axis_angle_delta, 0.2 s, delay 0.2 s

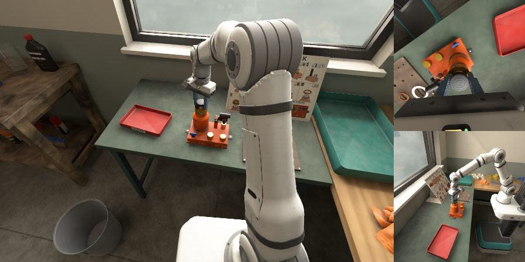R 604 184 172, 0 0 -100, 52 86 0, 41. Base. Camera 1 156 684, 66 5 -75, 8 -100 0

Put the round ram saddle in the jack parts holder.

position: -0.1 -0.2 2.7; gripper: 2.9
base: 0.0 0.0 0.0
